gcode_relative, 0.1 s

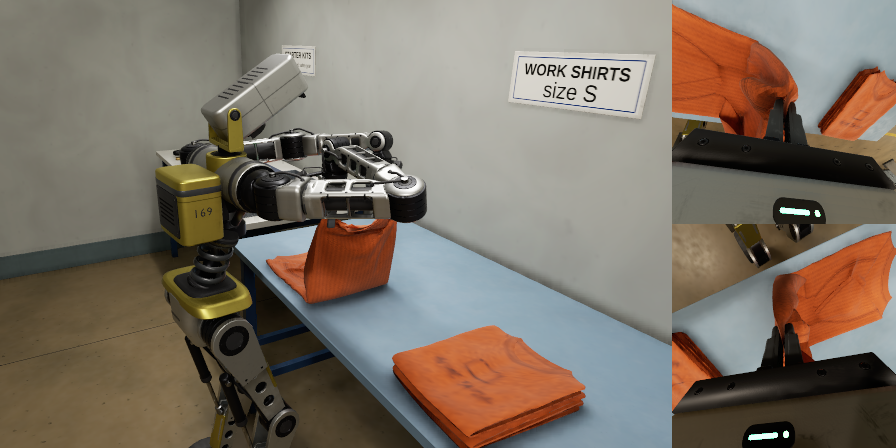R 266 -148 269, 2 13 -99, 27 95 13, 5. L 458 -170 266, -3 -24 -97, 2 -97 24, 4. Base. Camera -504 -1151 724, 58 74 -34, 79 -61 2

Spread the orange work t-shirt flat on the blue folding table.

T1 G91 G1 X0.1 Y1.0 Z-0.1 A0.0 B0.0 C0.0 S0.3
T2 G91 G1 X0.0 Y0.0 Z0.0 A0.0 B0.0 C0.4 S0.0
M100 (base) 0.0 0.0 -0.1
